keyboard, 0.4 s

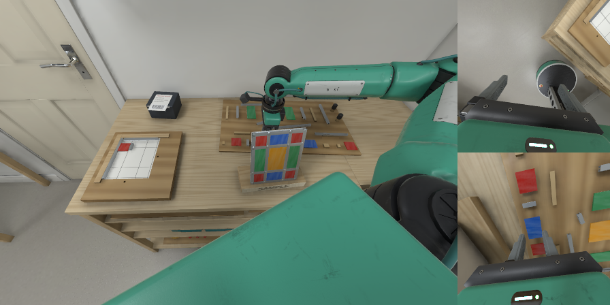R 139 475 463, 0 100 0, 4 0 100, 36. L -509 276 28, 0 100 0, 88 0 47, 110. Base. Head -28 52. Camera 550, 0 79 62, 100 0 0

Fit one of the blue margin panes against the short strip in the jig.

R> d1 f31 w1 z15
